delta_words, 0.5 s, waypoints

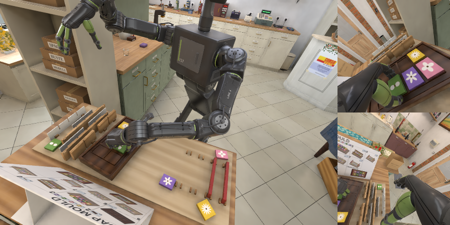R -287 227 594, 0 100 0, -74 0 -67, 96, tips 15 -12 123, 21 106 124, 4 106 125, -13 107 122, -28 104 102. L -152 587 452, -3 99 11, 89 7 -45, 51, tips 15 -12 124, 24 -78 125, 6 -78 126, -10 -43 56, -22 -42 51. Base. Camera 647, 6 64 77, 99 -10 0

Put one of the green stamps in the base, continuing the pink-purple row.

R right 0 L down 1 tipnear 2 tipleft 1 open 5t500503500i500497500m500497500r500500500l500500500 B500500500
